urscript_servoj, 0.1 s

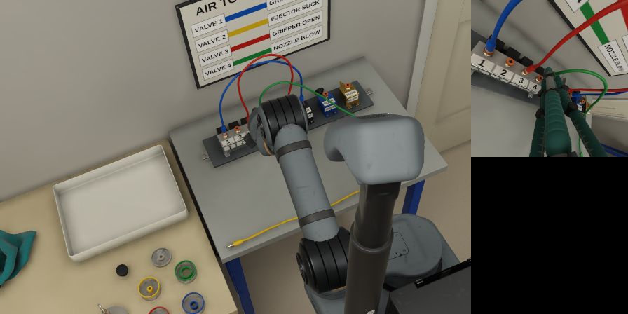R joints -84 90 63 97 17 -38 -84, 691 73 112, 79 -15 -60, 59 -11 80, 15. Torso joints 868. Base. Camera -339 367 1403, 57 -11 -81, -35 -93 -13
servoj([-1.4727, 1.5728, 1.0959, 1.6923, 0.3025, -0.6690, -1.4597])
rq_move(224)
set_torso([0.868])
set_base([0.000, 0.000, 0.0000])

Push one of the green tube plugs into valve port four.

servoj([-1.4732, 1.5730, 1.0952, 1.6929, 0.3036, -0.6691, -1.4604])
rq_move(243)
set_base([0.000, 0.000, 0.0001])
